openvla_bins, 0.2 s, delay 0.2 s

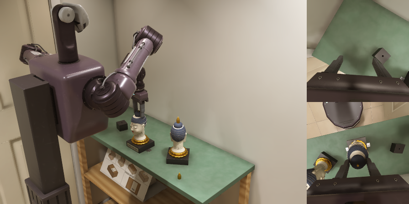R -71 53 1726, 3 91 41, -58 -32 75, 49. L -285 44 1959, 17 72 67, 92 13 -37, 85. Base. Camera 948, -3 -91 -41

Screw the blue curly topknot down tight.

128 128 128 128 128 128 60 128 128 128 128 128 128 198 128 128 128
